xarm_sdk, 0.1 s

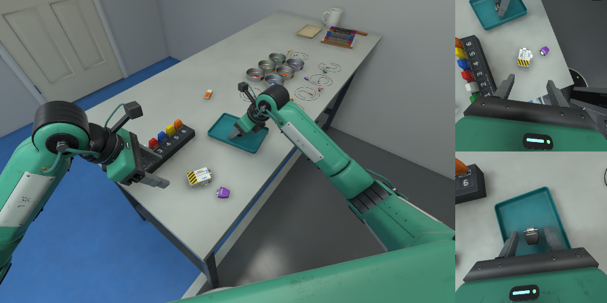R 669 -155 821, 40 35 -85, 66 -75 0, 56. L 452 88 939, 12 -53 -84, -98 -22 0, 70. Camera 131 -15 1352, 64 -12 -76, -19 -98 0
right.set_servo_cartesian([669.1, -155.4, 821.1, 179.9, -32.2, 41.3])
right.set_gripper_position(432)
left.set_servo_cartesian([451.5, 87.6, 938.8, 180.0, -32.7, -77.6])
left.set_gripper_position(542)

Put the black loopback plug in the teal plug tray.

right.set_servo_cartesian([667.2, -156.9, 827.7, 179.9, -32.2, 41.4])
left.set_servo_cartesian([451.6, 87.6, 938.8, 180.0, -32.7, -77.6])
